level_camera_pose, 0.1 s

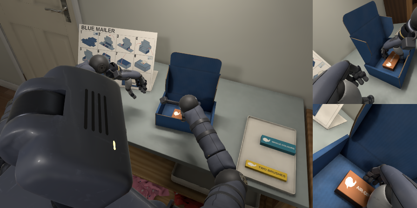R 146 778 733, 2 100 7, 28 -7 96, 72, tips 15 3 125, 21 90 126, 4 90 126, -13 90 122, -28 92 108. L -68 663 759, 27 96 -12, -77 14 -62, 33, tips 15 -23 125, 20 -71 126, 4 -71 125, -13 -71 121, -28 -74 110. Base. Camera 1601, 1 69 72, 100 -1 0
R537694433502600507528493596072t500500500i500500500m500500500r500500500l500500500 L483666440527596488423514438033t500500500i500500500m500500500r500500500l500500500 B500500500

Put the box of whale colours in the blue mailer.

R536693433502600507528493596072 Lr500499500
